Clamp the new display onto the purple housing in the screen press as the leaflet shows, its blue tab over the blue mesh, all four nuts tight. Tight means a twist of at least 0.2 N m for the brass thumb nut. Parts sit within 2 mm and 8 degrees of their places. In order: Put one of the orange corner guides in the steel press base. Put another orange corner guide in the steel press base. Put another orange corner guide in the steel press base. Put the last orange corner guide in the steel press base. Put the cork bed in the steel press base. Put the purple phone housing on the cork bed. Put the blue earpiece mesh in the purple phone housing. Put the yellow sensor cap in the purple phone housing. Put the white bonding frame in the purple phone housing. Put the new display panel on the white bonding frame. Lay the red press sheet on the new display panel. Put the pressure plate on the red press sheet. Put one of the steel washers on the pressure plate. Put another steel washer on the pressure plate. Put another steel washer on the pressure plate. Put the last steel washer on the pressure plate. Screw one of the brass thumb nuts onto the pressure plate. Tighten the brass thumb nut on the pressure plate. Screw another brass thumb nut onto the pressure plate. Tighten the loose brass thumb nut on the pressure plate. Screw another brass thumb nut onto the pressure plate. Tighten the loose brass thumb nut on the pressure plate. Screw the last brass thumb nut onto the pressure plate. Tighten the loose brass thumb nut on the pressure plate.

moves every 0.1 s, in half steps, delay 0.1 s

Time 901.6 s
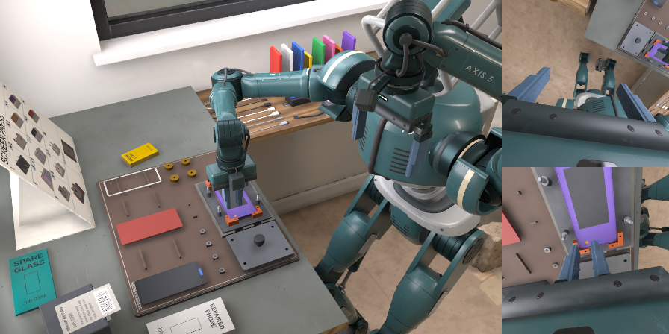C539 R483718483500600501595499532029e483676558 L553628415500600500444499583110e618605399

R392500555500564500540
R390502557500564500540
R392500555500564500535
R392498555500564502500
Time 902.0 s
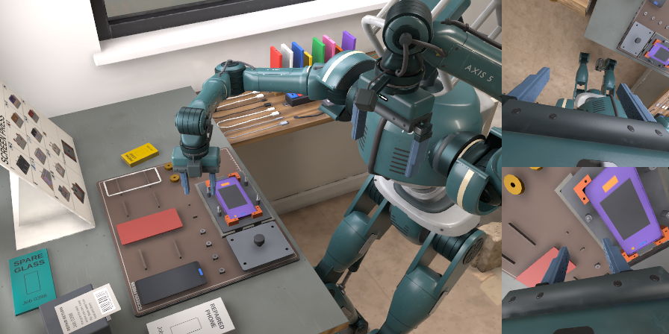C539 R460718495501600501599499484065e485675565 L552628415500600500444499583110e618605399

R390498557500564502500
R390500557500564502500
R390502555502564502500
R390504553502564502500
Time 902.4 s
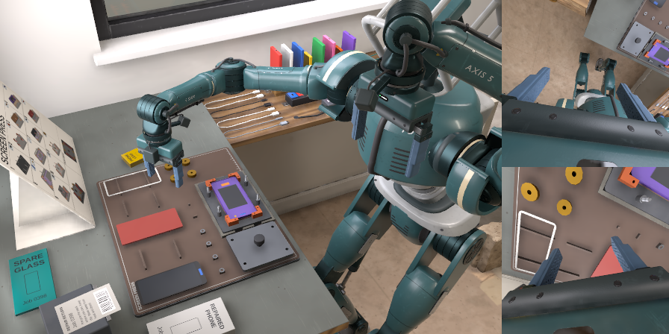C539 R436718508501600501580499440082e484674564 L552628415500600500444499583110e618605399

R396514549500562502500
R403524546500558502500
R430532533502548502500
R461538519502534502500
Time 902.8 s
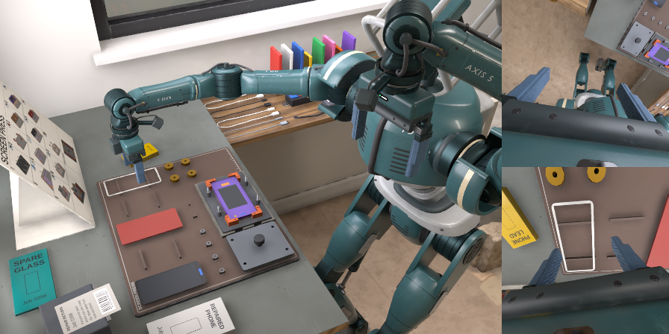C539 R416723517501600500547500412082e481673552 L552628415500600500444500583110e618605399

R484528507502518502500
R494510502
R498500498500500502500
hold
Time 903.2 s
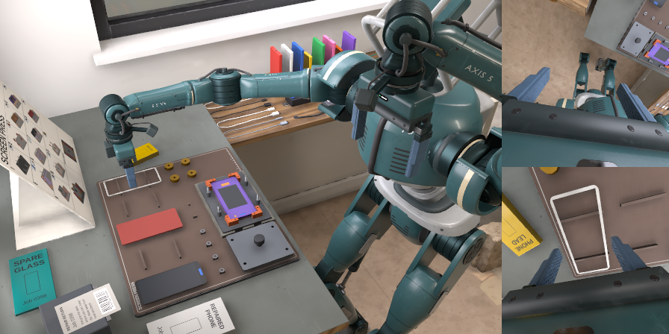C539 R414726518501600501540501408082e481674550 L552628415500600500444499583110e618605399

hold
R500510498
R498520498
R498524498
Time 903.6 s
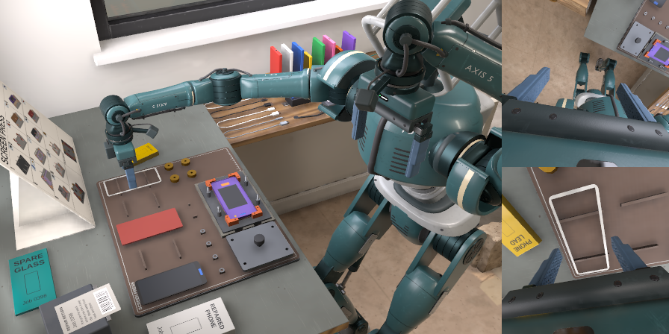C539 R413728518500600501540501408082e481675550 L552628415500600500444499583110e618605399

R500524500
R500516500
R500506500
hold
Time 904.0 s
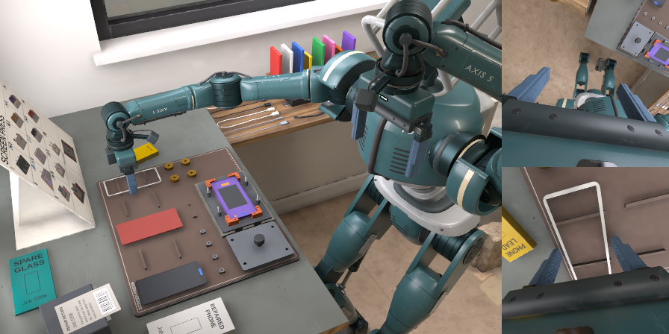C539 R413732518500600501540501408082e481676550 L552628415500600500444499583110e618605399

hold
R500500500500500502486
hold
hold
R500496498500498498500
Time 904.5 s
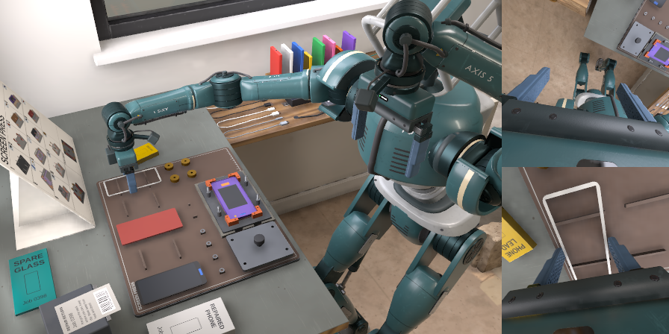C539 R413732518499600501540501408070e482676550 L552628415500600500444499583110e618605399

R502478498500490498500
R510456497500482500500
R539442491500466502500
R569440481500450500500
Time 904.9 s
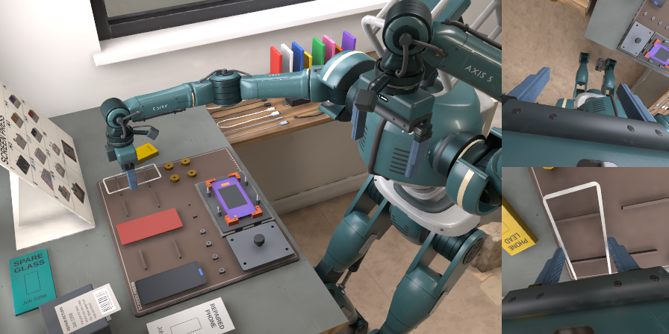C539 R415725517500600501549501413070e482674555 L552628415500600500444499583110e618605399

R594452474500440498500
R606470467500436498500
R615486466500436498500
R617492464500436498500
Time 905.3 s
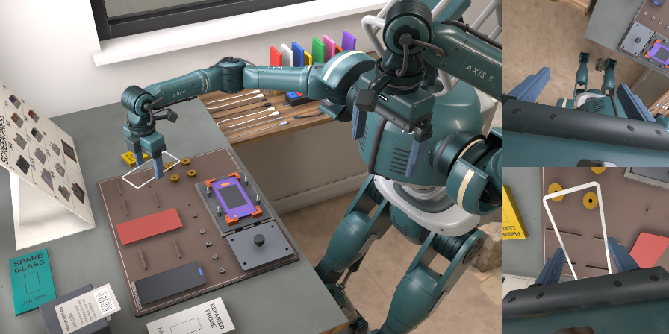C539 R436716511499600501583501444070e486674569 L552628415500600500444499583110e618605399

R619496464500434498500e512496531
R619502464500434498500
R617504464500436496500
R617504464500436496500
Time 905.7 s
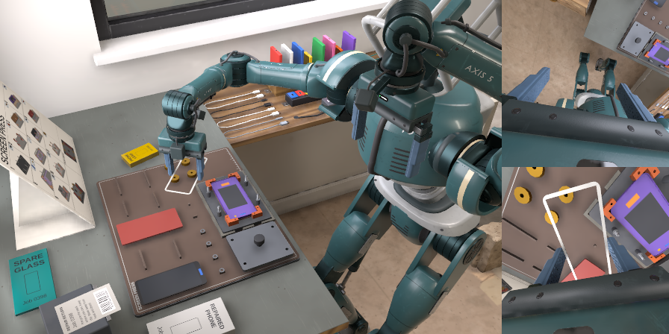C539 R462715504499600500599501489070e488673573 L552628415500600500444499583110e618605399

R613516463500434498500
R604532467500436498500
R572544477500456498500
R529546490500480498500
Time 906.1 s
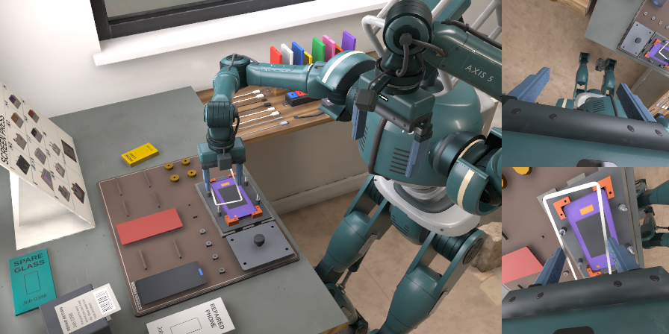C539 R485720497500600501594500535070e487676571 L553628415500600500444499583110e618605399

R506532498498492498500
R500512500498498498500
hold
R500500498
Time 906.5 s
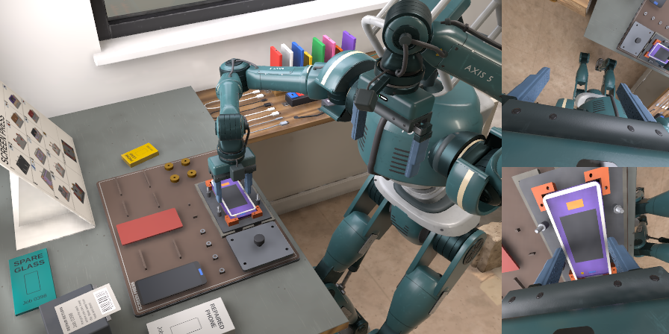C539 R487725496501600500592499540070e487678572 L552628415500600500444500583110e618605399

hold
hold
R500502500
R500504502
R500508502
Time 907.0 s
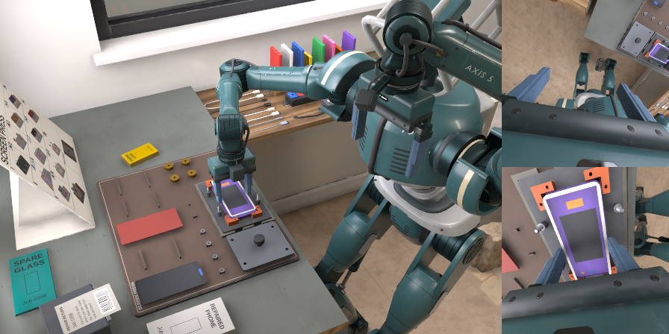C539 R487726496501600500592499540070e487678572 L552628415500600500444499583110e618605399

R500508500
R500508500
hold
hold
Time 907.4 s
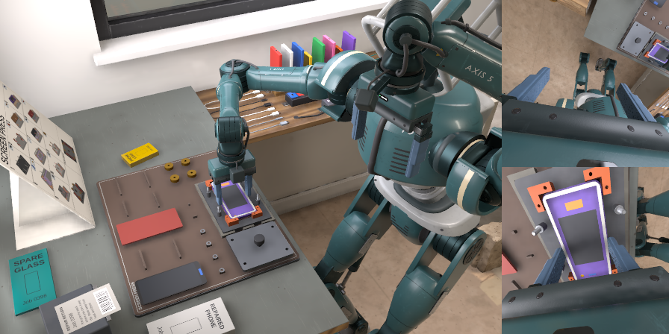C539 R487727496501600500592499540070e488679572 L552628415500600500444499583110e618605399

R502494498
R504490498500498500500
R502496498
R496506502500502500500
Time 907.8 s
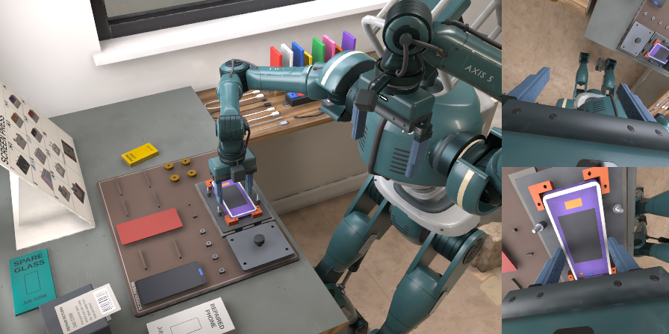C539 R487726496501600500591499541070e487678571 L552628415500600500444499583110e618605399

R496508502
hold
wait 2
R500500500500500500511
hold
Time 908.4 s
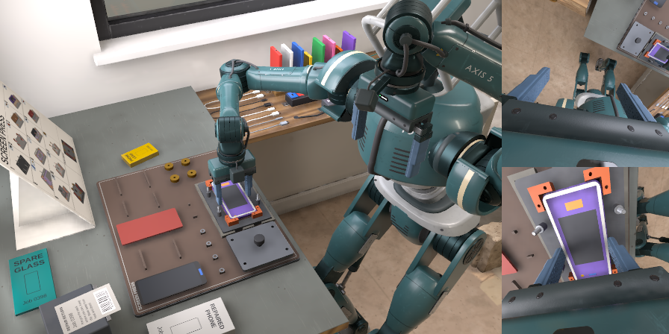C539 R487727496501600500592499540070e488679572 L552628415500600500444499583110e618605399

hold
hold
hold
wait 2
R500474500
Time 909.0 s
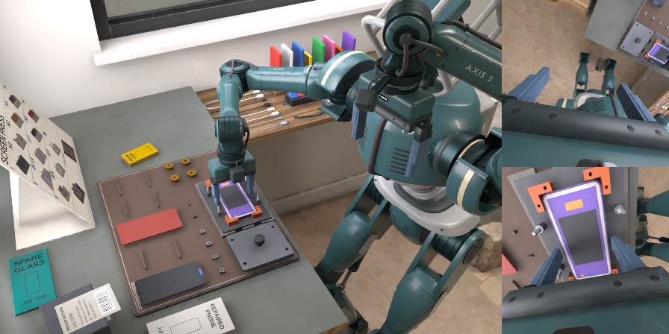C539 R487727496501600500592499540081e488679572 L552628415500600500444499583110e618605399

R500454500
R502466500
R500488500
hold
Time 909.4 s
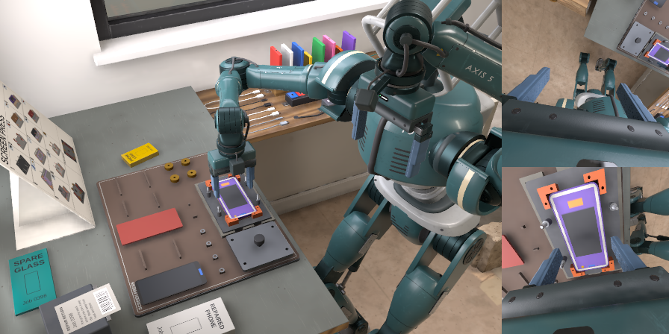C539 R487720496501600500592499540081e487677571 L552628415500600500444499583110e618605399

hold
R493488484500486500500
R482478463500470500500
R464482433500452500500
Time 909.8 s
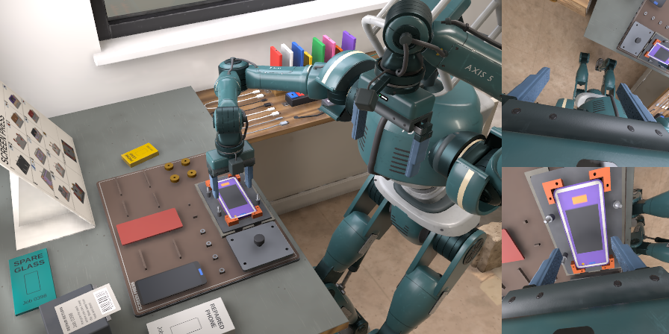C539 R485718492501600500587499550081e485676567 L552628415500600500444500583110e618605399

R452490407502438500500e474494406
R447496394502430500500e479492392
R445498392500428502500e487490391
R443500392498428502500
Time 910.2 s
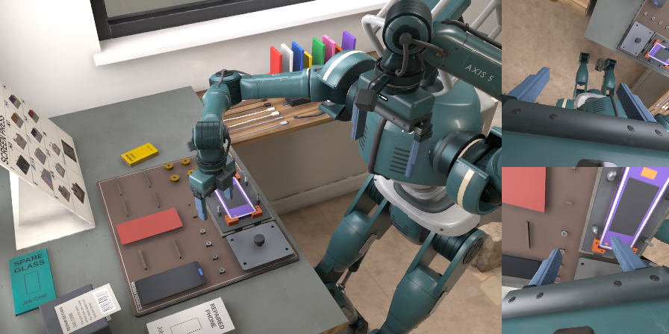C539 R474717471501600501552498585081e481675544 L552628415500600500444500583110e618605399

R443500392498430500500
R445500392500430502500
R447504396500430502500
R456512415498442502500
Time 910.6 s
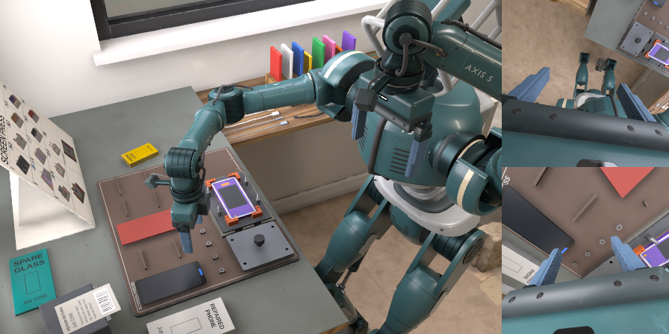C539 R462717448501600502502498600081e484671518 L552628415500600500444500583110e618605399

R464520431498454502500
R468522442498460502500
R473526450498462502500
R480534467500466502500
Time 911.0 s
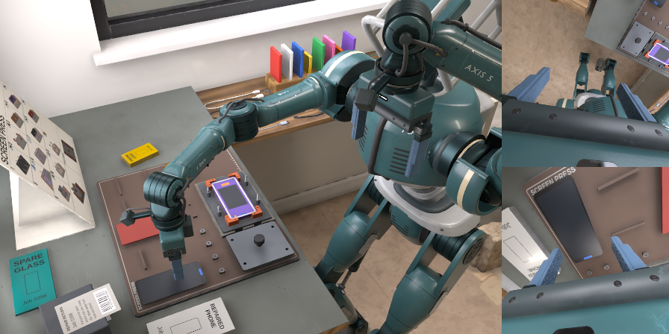C539 R455722435501600501470499595081e494669498 L552628415500600500444500583110e618605399

R489532481500476502500
R494518494
hold
R498500500500500502500
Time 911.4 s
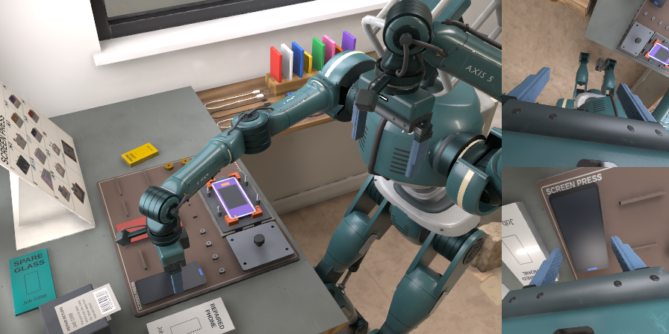C539 R454726432501600501460499592081e498670493 L552628415500600500444500583110e618605399

hold
R500506498
R498516500
R500524500498500500500
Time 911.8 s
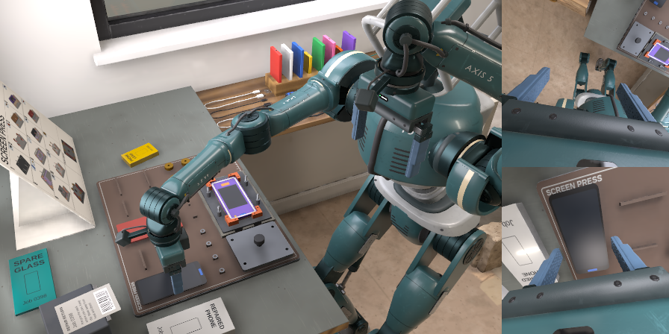C539 R454727432500600501460499591081e498671492 L552628415500600500444500583110e618605399

R500526500
R500520500
hold
R500502500
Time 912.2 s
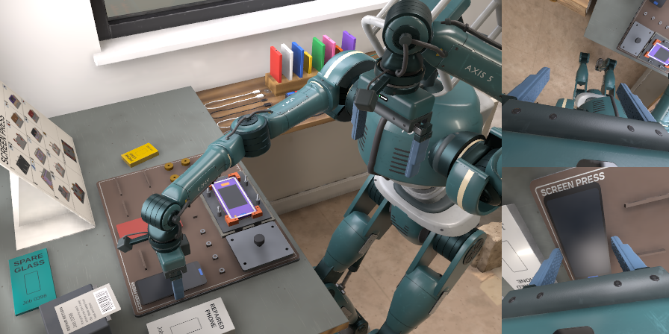C539 R454731432500600500460500591081e498673493 L552628415500600500444499583110e618605399

hold
hold
R500500500500500500486
hold
hold
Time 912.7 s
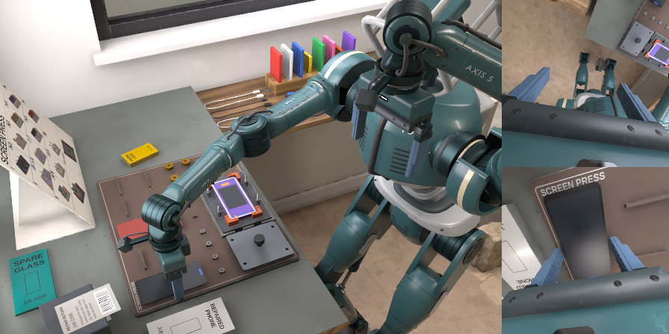C539 R454732432500600500460500591070e498673493 L552628415500600500444499583110e618605399

hold
R500490502500504500500
R502466506500514500500
R507452516500524500500
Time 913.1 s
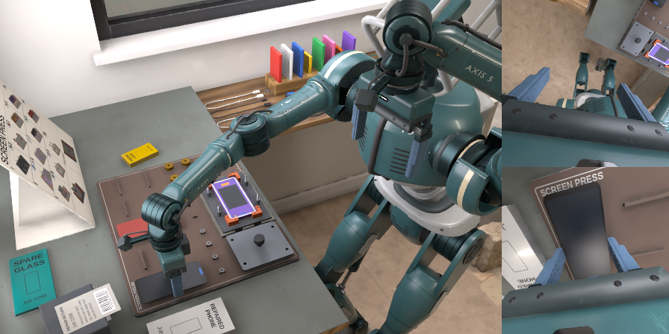C539 R454728433500600500464500593070e496672495 L552628415500600500444499583110e618605399

R518458533500532500500
R525470546500536500500
R527474552500536498500
R532476560500542498500
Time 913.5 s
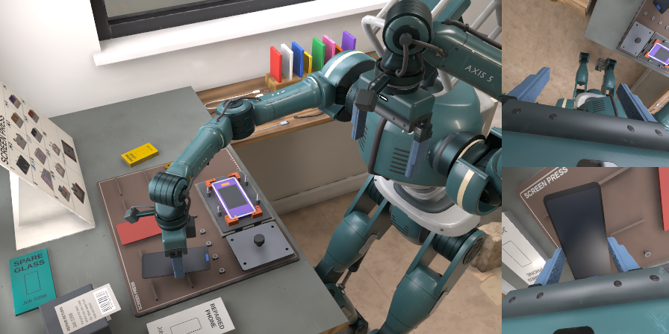C539 R458721442499600500489500599070e487671511 L552628415500600500444499583110e618605399

R543482581500556498500
R551490600500566498500
R557496612500572498500
R560500616502574498500
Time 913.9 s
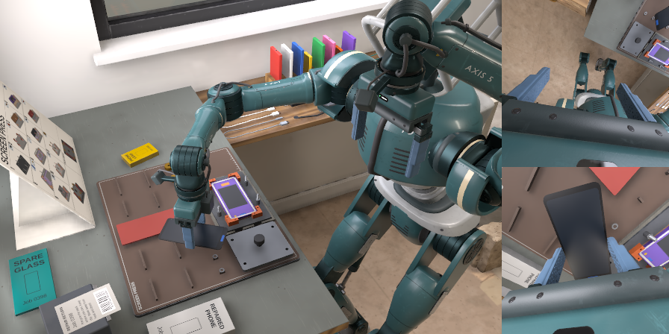C539 R469718462499600500535500594070e481673536 L552628415500600500444499583110e618605399

R562500618502578498500
R560502616500578498500
R560510618500576498500
R555520606500570496500
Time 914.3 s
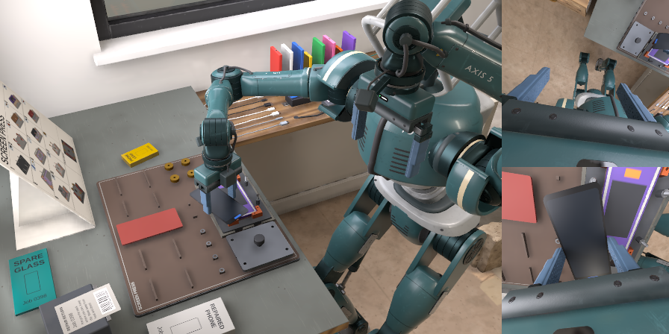C539 R482719488499600500581501559070e484675562 L552628415500600500444499583110e618606399

R534532564500546498500
R512540525502520498500
R502528504502506498500
R500510500
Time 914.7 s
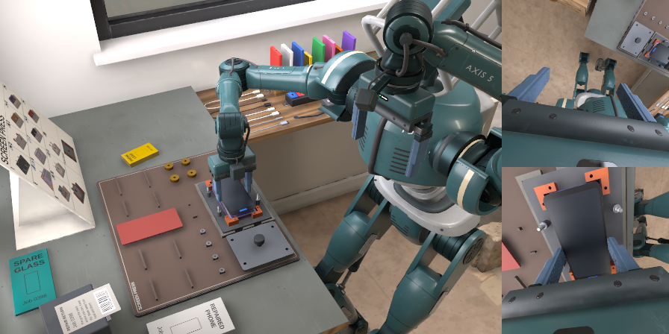C539 R486725496501600501592499540070e487677571 L552628415500600500444499583110e618605399

hold
hold
hold
R500502500
R500506502
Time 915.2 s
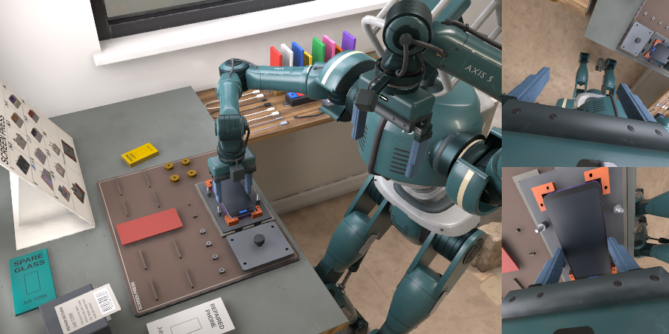C539 R487725496500600501592499540070e487678571 L552628415500600500444499583110e618605399

R500510502
R500508500
hold
R500502498
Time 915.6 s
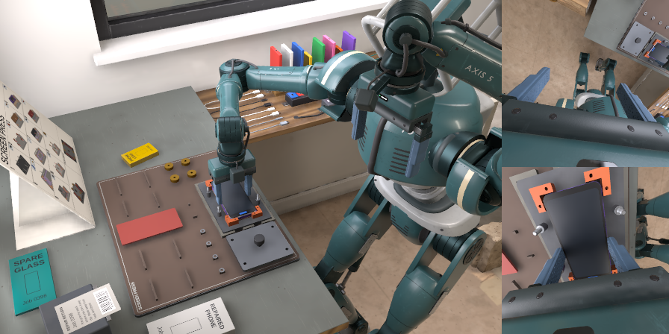C539 R487727496500600501592499540070e487678571 L552628415500600500444499583110e618605399

hold
R500500500
hold
R502496500
R506490498498498500500
R502494500
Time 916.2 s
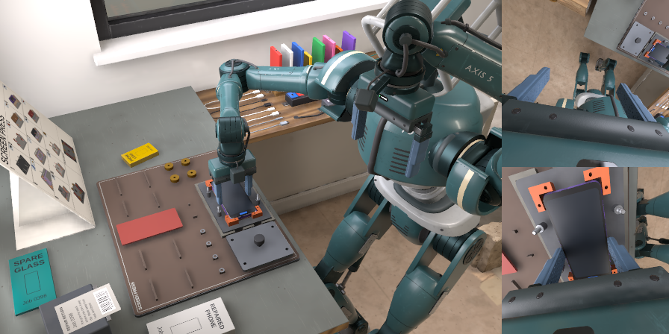C539 R487726496500600500591499541070e487678571 L552628415500600500444499583110e618605399

R496506502500502500500
hold
R498504500
hold
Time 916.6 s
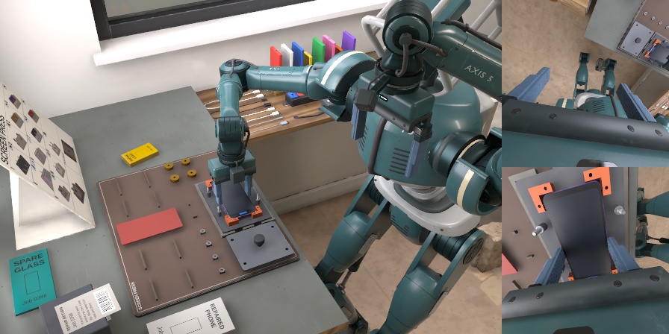C539 R487727496501600500592499540070e487678572 L552628415500600500444499583110e618605399

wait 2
R504494498500498500500
R506490498
R502496500
R498506502500502500500
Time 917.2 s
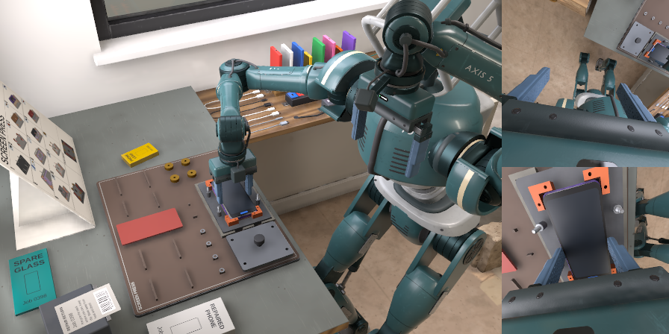C539 R487726496500600500591499541070e487678571 L552628415500600500444499583110e618605399

R496508502
hold
hold
hold
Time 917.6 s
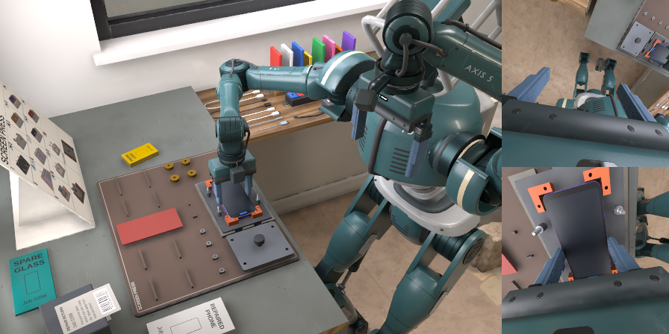C539 R487727497500600500592499540070e487678572 L552628415500600500444499583110e618605399

R500500500500500500511
hold
hold
hold
hold
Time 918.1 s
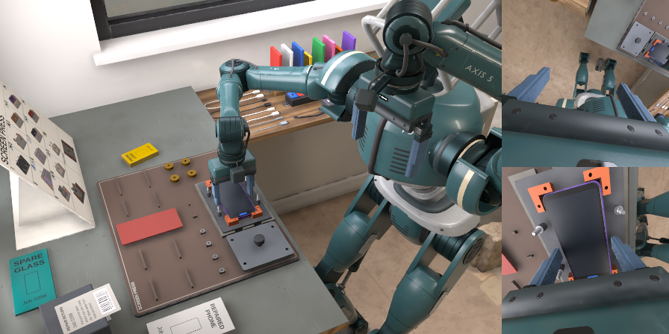C539 R487727497500600500592499540081e487678572 L552628415500600500444499583110e618605399

hold
R500474500
R500454500
R502466500
R502488500
